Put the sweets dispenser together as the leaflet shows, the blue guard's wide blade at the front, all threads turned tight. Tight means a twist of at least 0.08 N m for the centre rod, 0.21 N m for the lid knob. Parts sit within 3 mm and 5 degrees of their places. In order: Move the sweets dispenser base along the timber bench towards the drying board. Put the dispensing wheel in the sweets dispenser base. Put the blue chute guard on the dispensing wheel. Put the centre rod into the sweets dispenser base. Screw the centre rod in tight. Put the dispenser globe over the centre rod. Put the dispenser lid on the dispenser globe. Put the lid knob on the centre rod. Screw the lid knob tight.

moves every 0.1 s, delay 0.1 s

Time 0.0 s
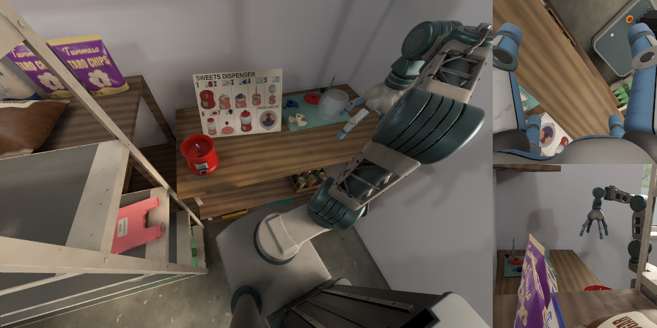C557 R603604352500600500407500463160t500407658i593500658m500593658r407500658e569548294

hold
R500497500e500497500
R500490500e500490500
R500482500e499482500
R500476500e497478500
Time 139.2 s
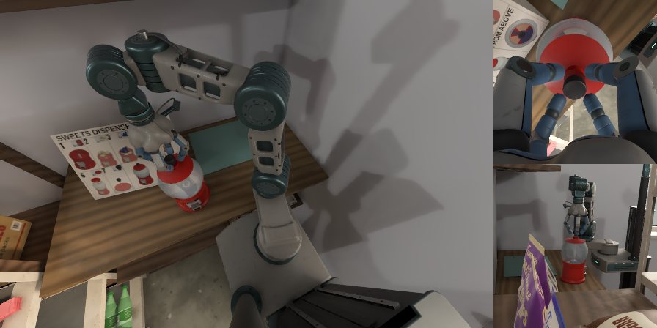C557 R440605322500600500531500405043t500469657i531500658m500531657r469500657e507549316

R500501500500465500500
R500501500500487500500
hold
R500500500
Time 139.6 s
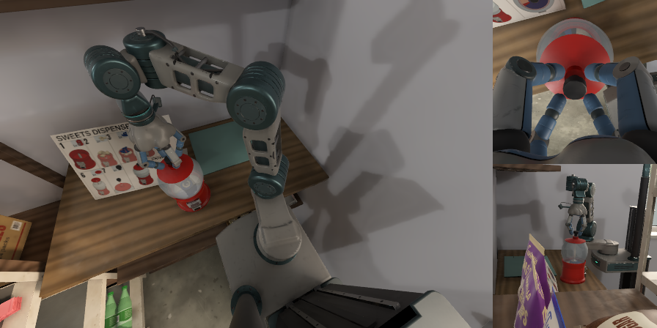C557 R440605322500600500574500433043t500469657i531500658m500531657r469500657e505549317

Rt500505500i495500500m500495500r505500500
Ri494500500
Rt500505500i494500500m500495500r505500500
Rt500505500i494500500m500495500r505500500
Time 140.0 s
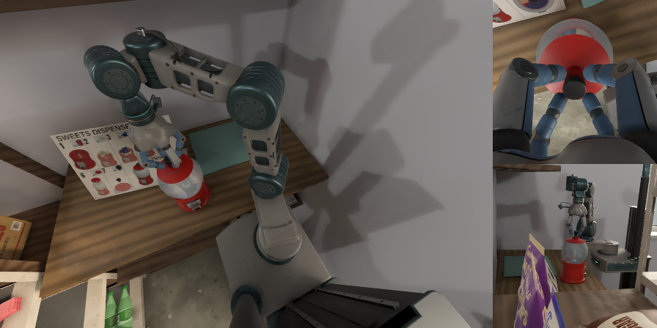C557 R440605322500600500574500433036t500473657i527500658m500528657r472500657e505549317

Rt500505500i494500500m500495500r505500500
Rt500505500i494500500m500495500r505500500
Rt500503498i495500497m500496498r504500498
Rt500508496i486500493m500487494r513500494
Rt500513493i479500488m500480489r521500489
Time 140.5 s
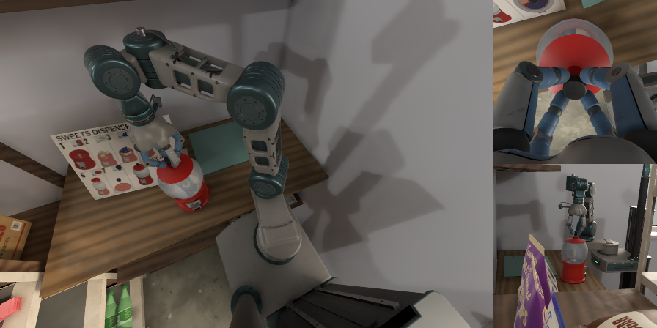C557 R440605322500600500574500433028t500477658i523500659m500524658r476500658e505549317

Rt500515492i477500487m500478488r522500488
Rt500514493
hold
R500499500500502500500i478500488
R500499500500521500500
R500499500500543500500
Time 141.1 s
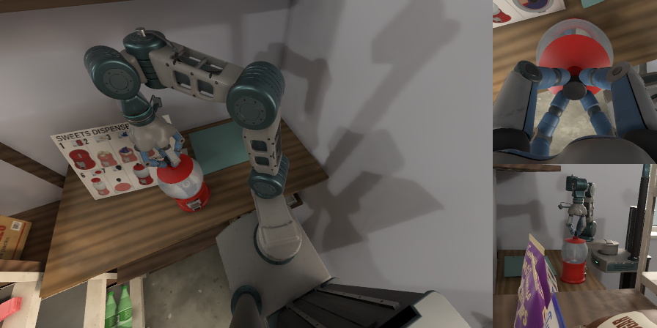C557 R440605322500600500573500432025t500478657i522500657m500522657r477500657e505549316

R501499500500554500500
R500499500500557500500
R500499500500557500500
R500499500501556500500e508501499
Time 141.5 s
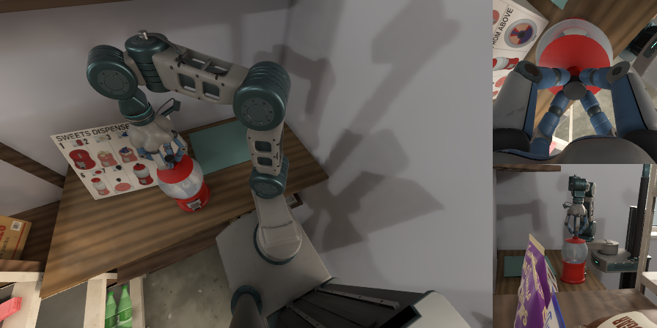C557 R440605322500600499510499400025t500478657i522500657m500522657r477500657e508548315

R500499500501556500500
R500499500500557500500
R500499500500557500500
R500499500500556500500
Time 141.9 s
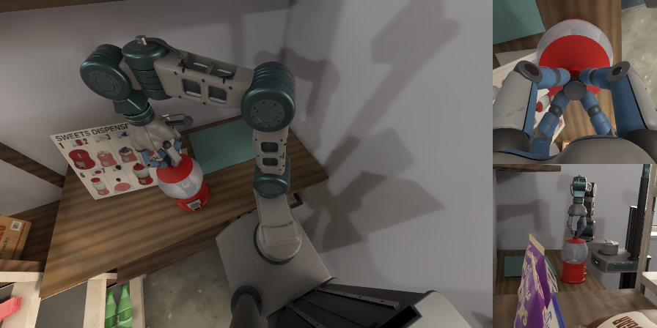C557 R440605322500600500432500426025t500478657i522500657m500522657r477500657e511548314

R500499500500556500500
R500499500500556500500
R500499501500556500500
R500499501500557500500e500500501
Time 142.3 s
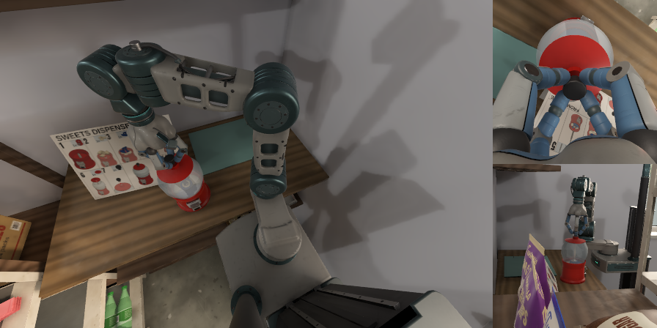C557 R440605322500600500400500501025t500478657i522500657m500522657r477500657e511548313

R500500501500557501500
R501499501500556501500
R500499500500556500500e498503502
R501500501500557500500
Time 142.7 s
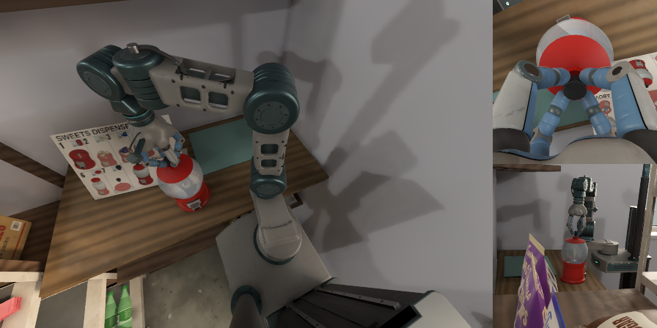C557 R440605322500600500434499575025t500478657i522500657m500522657r477500657e511548313

R501499501500557500500
R499500500500556500500
R501500500500556500500
R501500500500556501500
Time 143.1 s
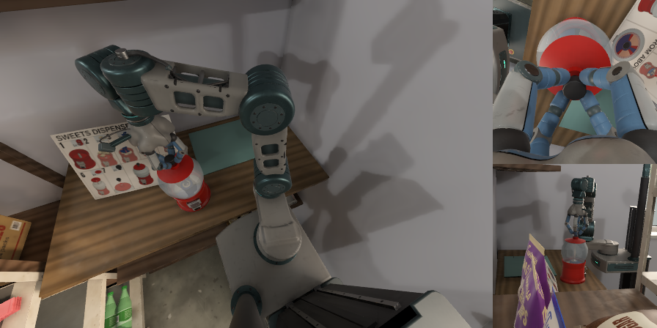C557 R440605322501600500513500599025t500478657i522500657m500522657r477500657e509548312

R501500500500557500500
R501500500501556500500
R500500500500556500500
R501500500500556500500
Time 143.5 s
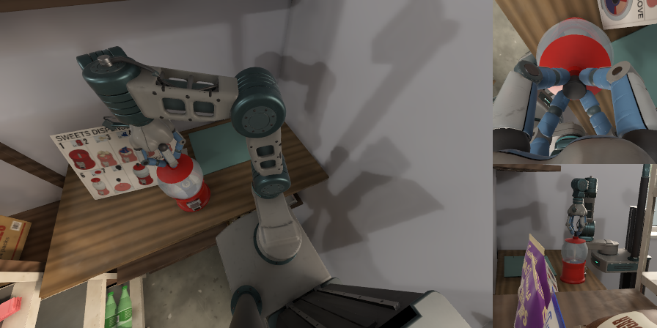C557 R440605322500600500583500556025t500478657i522500657m500522657r477500657e504549311

R501500500500557499500e494499498
R501500500500554499500e501498499
R501500500501535500500
hold
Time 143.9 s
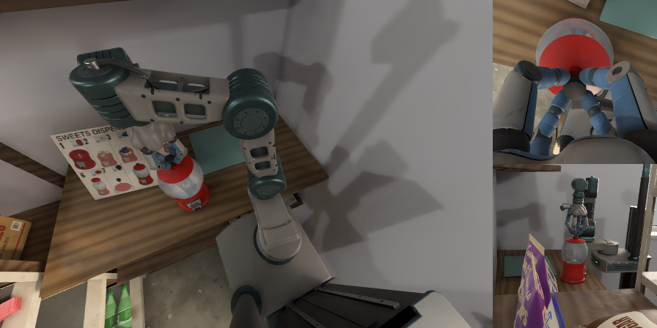C557 R440605322500600499597500477025t500478657i522500657m500522657r477500657e501549310

R501500500500502500500
hold
hold
Rt500511495i482500491m500483491r518500491
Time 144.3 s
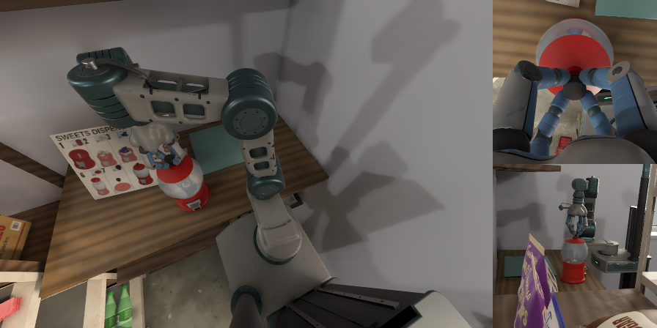C557 R440605322500600500594500466025t500478657i522500657m500522657r477500657e500549310

Rt500504498i493500497m500493497r507500497
Rt500499500i501500500m500501500r499500500
Rt500497500i503500500m500503500r497500500
Rt500496500i505500500m500505500r495500500
Rt500493500i508500500m500507500r493500500
Rm500505500r495500500
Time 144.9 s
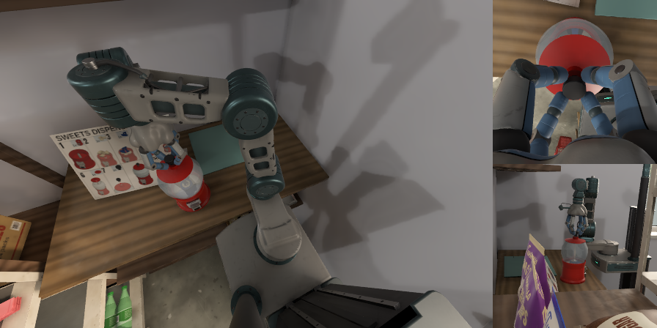C557 R440605322500600500594500466034t500474657i526500658m500527657r473500657e500549310

Ri504500500
R500499500500498500500i501500500
R500499500500479500500
R500500499501457500500
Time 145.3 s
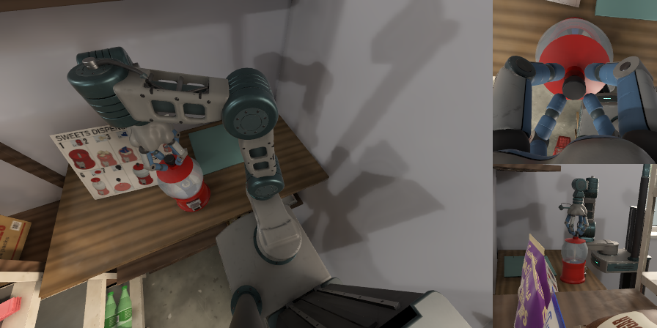C557 R440605322500600500596500470042t500469657i531500658m500530657r469500657e500549310

R500500500501446500500
R500499500500444500500
R500499500499443500500
R501499500499443500500
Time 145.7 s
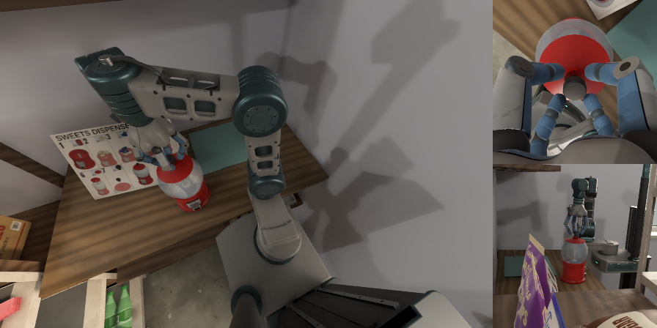C557 R440605322501600501588499547042t500469657i531500658m500531657r469500657e505548311

R501498500499444501500
R500498500499444501500
R500498500499444501500
R500497500500444500500
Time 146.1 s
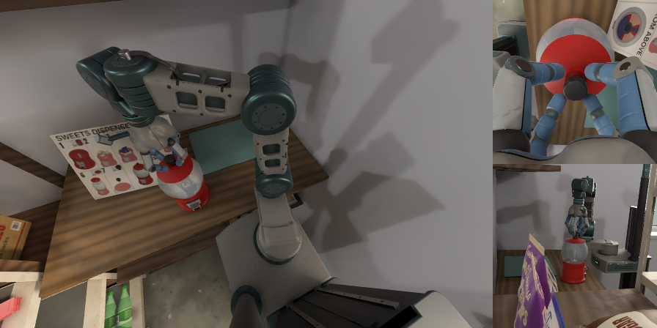C557 R440606322500600500523499597042t500469657i531500658m500531657r469500657e509548313

R499497500500444500500
R499498501500444500500
R500498501500444500500
R500498500500444500500
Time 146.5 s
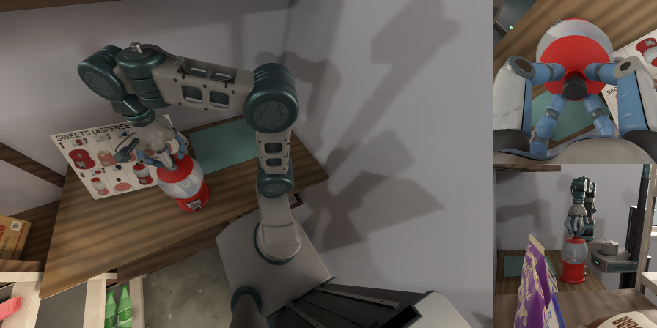C557 R440605322500600500443500582042t500469657i531500658m500531657r469500657e511548314

R500500500500444500500
R500501500500444500500
R500501500500444500500e493499504
R500501500500444500500
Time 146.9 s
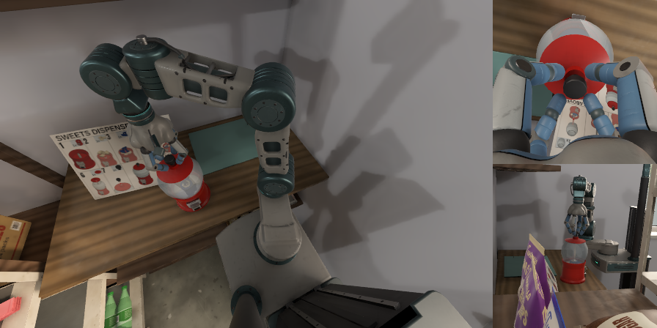C557 R440605322500600500401500512042t500469657i531500658m500531657r469500657e511549315

R500502500500444500500
R501502500500444499500
R501501499500443499500
R499501499500443499500
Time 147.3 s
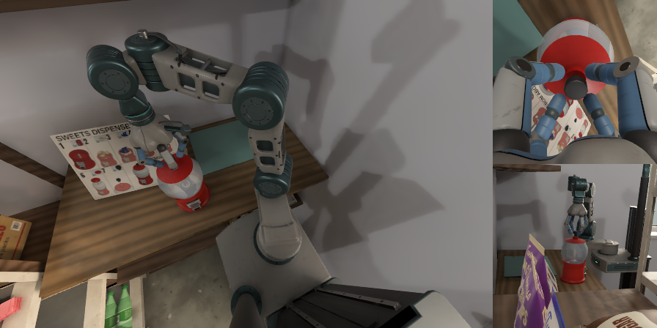C557 R440605322500600500425500434042t500469657i531500658m500531657r469500657e507549317

R500500500500444500500
R500500500500444500500
R500501500500444499500
R500501500500444499500e493499497
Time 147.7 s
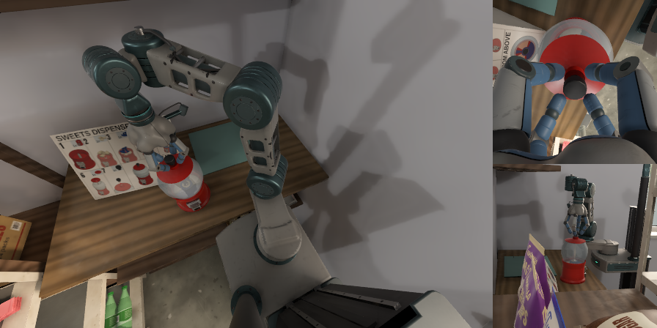C557 R440605322500600500500500400042t500469657i531500658m500531657r469500657e503549317

R500500500500444500500e498500499
R501500500500446500500e500500500
R500500500500465500500
R500500499500486500500
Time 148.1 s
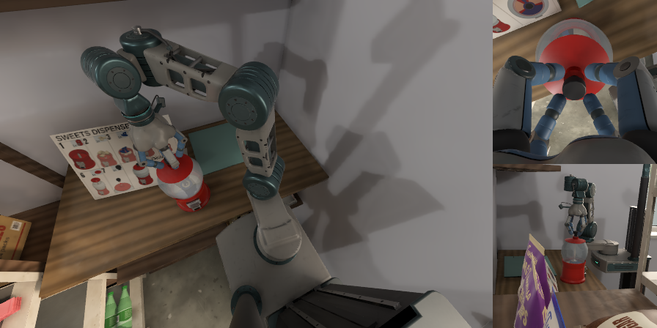C557 R440605322500600500571500429042t500469657i531500658m500531657r469500657e501549316

R500499500
hold
R500500500
hold
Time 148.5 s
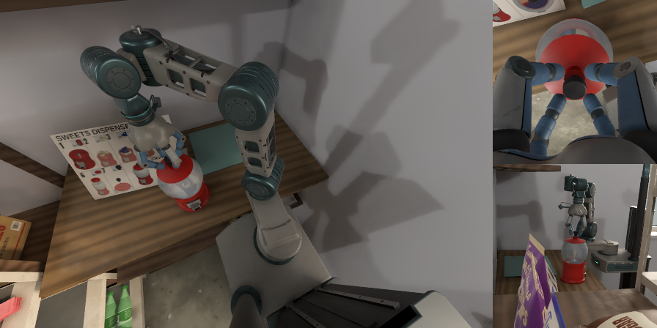C557 R440605322500600500575500433042t500469657i531500658m500531657r469500657e501549316

hold
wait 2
Rt500504500i495500499m500496500r504500500
Ri495500499
Rt500504500i495500500m500496500r504500500
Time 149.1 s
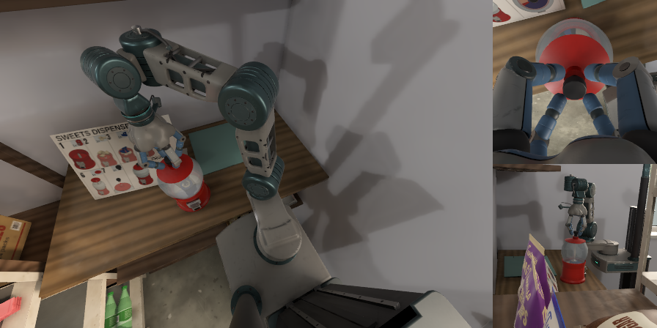C557 R440605322500600500574500433039t500471657i529500657m500529657r471500657e501549316

Rt500504500i496500500m500496500r504500500
Rt500504500i496500500m500496500r504500500
Rt500504500i496500500m500496500r504500500
Rt500504500i496500500m500496500r504500500
